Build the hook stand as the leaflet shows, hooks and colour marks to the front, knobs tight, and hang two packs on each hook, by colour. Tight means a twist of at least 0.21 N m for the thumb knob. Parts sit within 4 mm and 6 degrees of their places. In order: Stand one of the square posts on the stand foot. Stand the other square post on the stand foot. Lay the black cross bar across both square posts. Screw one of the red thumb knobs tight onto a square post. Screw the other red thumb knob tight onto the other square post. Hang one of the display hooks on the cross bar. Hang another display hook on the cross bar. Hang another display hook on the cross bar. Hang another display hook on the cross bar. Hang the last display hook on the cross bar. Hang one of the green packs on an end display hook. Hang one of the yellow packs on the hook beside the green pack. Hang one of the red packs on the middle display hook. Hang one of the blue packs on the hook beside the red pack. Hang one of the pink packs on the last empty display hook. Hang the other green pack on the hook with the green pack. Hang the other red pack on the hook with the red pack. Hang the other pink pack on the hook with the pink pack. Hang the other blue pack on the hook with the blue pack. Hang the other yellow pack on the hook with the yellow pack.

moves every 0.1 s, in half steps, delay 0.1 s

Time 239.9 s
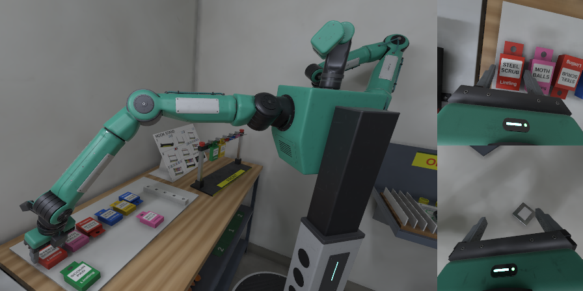C518 R656514543569557544433574508110e705448520 L378643377465592515541501591064e448526412

L504508498
L504508498
L504508498
L502506499
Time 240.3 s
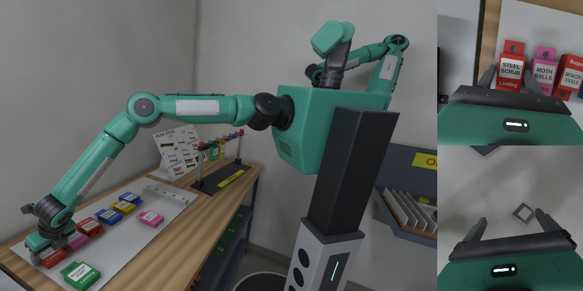C518 R656514543569557544433574508110e705448520 L378646377465592515541501591064e448528410

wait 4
L504496498
hold
hold
L502496499500500500487
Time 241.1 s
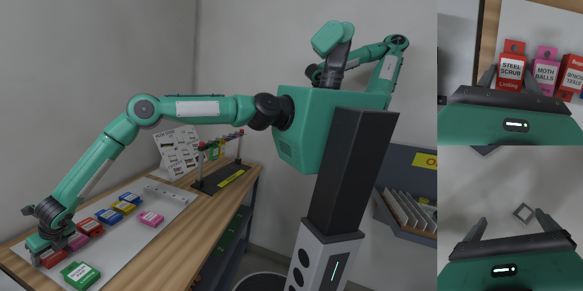C518 R656514543569557544433574508110e705448520 L378647377465592515541501591064e448528409

hold
hold
hold
L504494498
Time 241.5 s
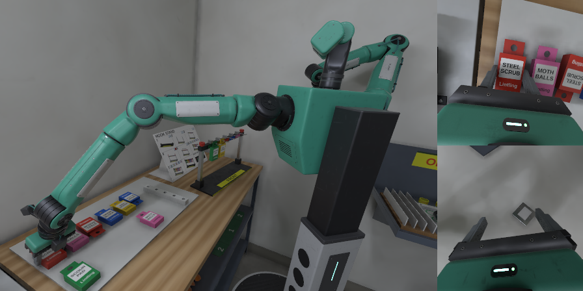C518 R656514543569557544433574508110e705448520 L378647377465592515541501591054e448528409

L504478498
L508460498
L525444496497498495500
L549438490493498488500
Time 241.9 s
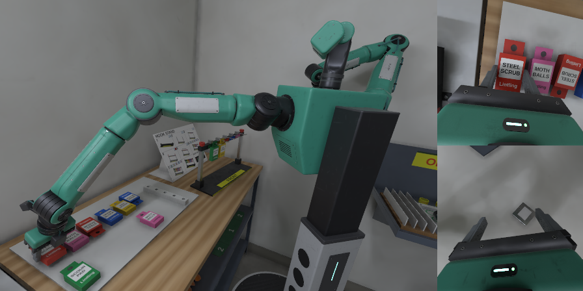C518 R656514543569557544433574508110e705448520 L380640377466593514540501592054e447522415

L578444484489498479500
L602456478486498473500e497448551
L612462477484498470500e501450549
L615464478483498468500e504456550
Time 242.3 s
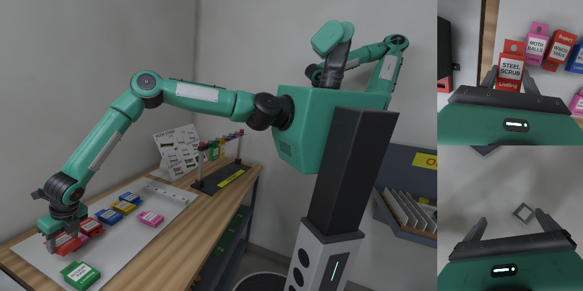C518 R656514543569557544433574508110e705447520 L400629374483598505539503592054e446510427

L616462480481498467500e505458545
L616460484481496467500e507460544
L615458487481496465500e509462543
L616460489481498465500e508472541
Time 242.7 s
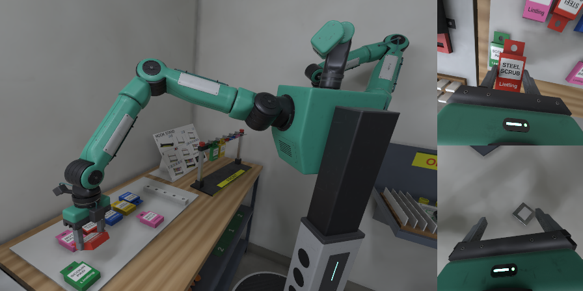C518 R656514543569557544433574508110e705448520 L424621371507599491537506593054e447501437

L613462491481498465500e509476543
L610462494480496466500e508480541
L606462499480496466500e509480534
L604460500480498466500e510482531
